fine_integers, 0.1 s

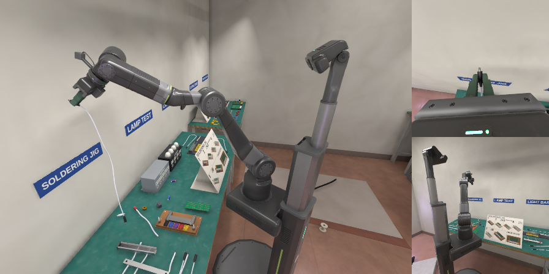R 525 603 1465, 57 51 -64, 66 -75 0, 10. Base. Camera -329 800 1666, 62 -65 -43, -73 -69 -1
52464,60339,146519,-24367,-9145,-11353,1028,0,0,0

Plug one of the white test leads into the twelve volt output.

52472,60337,146512,-24372,-9148,-11348,9,-4,-14,0
